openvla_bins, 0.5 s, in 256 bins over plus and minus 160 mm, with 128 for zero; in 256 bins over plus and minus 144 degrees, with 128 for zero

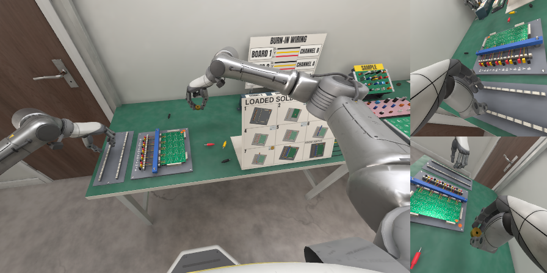R -34 -136 713, 1 67 74, -98 -15 14, 18, tips 15 32 134, 26 65 135, 6 66 135, -11 47 60. L -418 42 666, 0 66 75, -66 56 -50, 31, tips 15 -27 134, 25 -74 135, 7 -74 135, -12 -75 131. Base. Camera 598, 0 -66 -75

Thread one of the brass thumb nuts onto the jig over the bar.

48 160 146 128 128 128 8 128 128 128 128 128 128 128 128 128 128 128 128 128 128 128 128 128 128 75 128 128 128 128 128 128 128 128 128 128 128 128 128 128 128
